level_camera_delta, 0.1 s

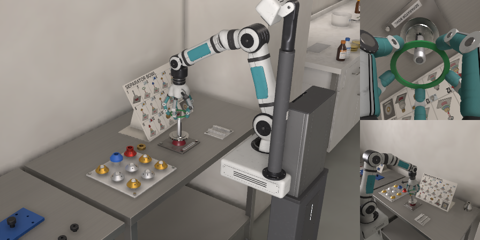R 2 969 2063, 0 100 0, -80 0 60, 79, tips 0 -47 146, 45 -15 146, 28 38 146, -28 39 146, -45 -15 146. Base. Camera 2007, 0 44 90, 100 -1 0

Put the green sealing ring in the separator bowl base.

R501504499500497500485t500507498i489504498m493490497r506491498l511504497 B500500500
